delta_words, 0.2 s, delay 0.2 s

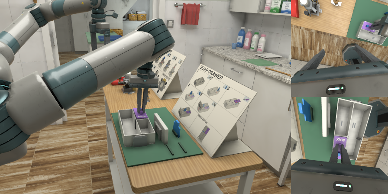R -14 478 967, -7 100 -6, -98 -8 -21, 11. L -221 262 1138, 0 100 0, 60 0 -80, 128. Camera 565, 1 39 92, 100 -1 0

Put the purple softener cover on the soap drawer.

R left 2 down 8 near 2 tipaway 2 tipright 4 close 10 L tipaway 0
